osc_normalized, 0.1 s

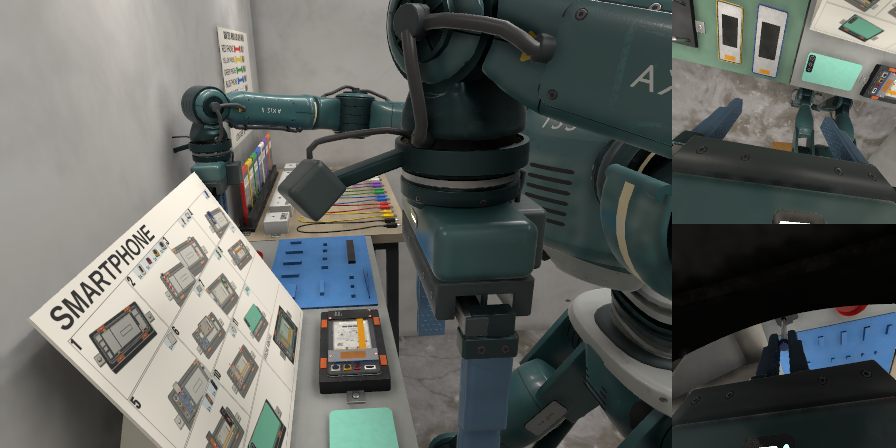R 577 -204 969, 1 1 -100, 0 -100 -1, 13. L 301 315 1051, 0 0 -100, 0 -100 0, 110. Base. Camera 368 562 1248, 1 -94 -35, -100 1 -5

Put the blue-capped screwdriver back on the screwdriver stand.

[0.000, 0.002, -0.062, 0.000, 0.000, 0.000, 1.00, 0.000, 0.000, 0.000, 0.000, 0.000, 0.000, -1.00, 0.000, 0.000, 0.000]
